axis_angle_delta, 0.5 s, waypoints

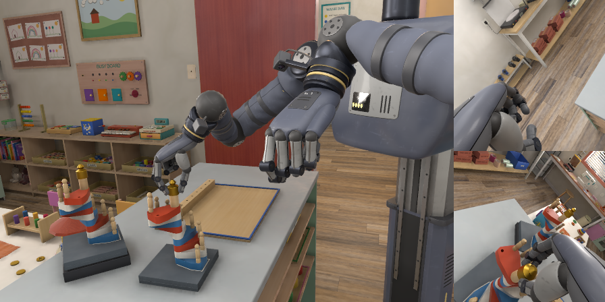R 478 -286 228, 0 0 -100, 84 -54 0, 18, tips 15 30 124, 23 62 125, 6 64 125, -10 43 56, -22 42 51. L 453 115 353, 0 0 -100, -98 -18 0, 9, tips 18 -30 106, 18 -64 107, 7 -44 74, -10 -40 66, -22 -39 59. Base. Camera 782 494 541, -49 -83 -26, -85 52 -5

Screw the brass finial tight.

right rotation: 0.01 0.01 1.00 2.7; gripper: 2.6; thumb: 0.0 -0.5 0.1; index: 0.0 0.4 0.0; middle: 0.0 0.5 0.1; ring: 0.0 0.0 0.0; little: 0.0 0.0 0.0
left position: 0.1 -0.1 0.0; gripper: 0.9; thumb: 0.0 0.0 0.0; index: 0.0 -0.1 0.0; middle: 0.0 0.0 0.0; ring: 0.0 0.0 0.0; little: 0.0 -0.1 0.0
base: 0.0 0.0 0.0
